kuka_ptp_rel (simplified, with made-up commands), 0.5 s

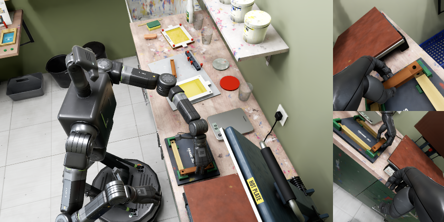R joints -10 52 38 135 77 -95 -1, 299 -362 142, 0 0 -100, 91 42 0, 39, tips 15 20 124, 21 74 125, 4 74 125, -12 74 122, -27 76 109. L joints 77 1 -83 60 90 -53 -16, 510 -155 58, -8 -5 -100, -33 95 -2, 20, tips 15 -30 124, 24 -65 125, 6 -65 125, -10 -43 56, -22 -41 51. Torso joints 360. Base. Camera 492 -830 1383, -10 61 -79, 99 10 -5

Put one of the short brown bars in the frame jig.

R: PTP_REL {A1 -0.19, A2 -0.22, A3 -0.07, A4 -0.03, A5 -0.23, A6 0.13, A7 -0.22}
R: GRIP(39.0)
L: PTP_REL {A1 -0.11, A2 -0.08, A3 -2.43, A4 -0.06, A5 -0.32, A6 2.26, A7 0.00}
L: GRIP(5.4)
SET_torso({t1 1.5})
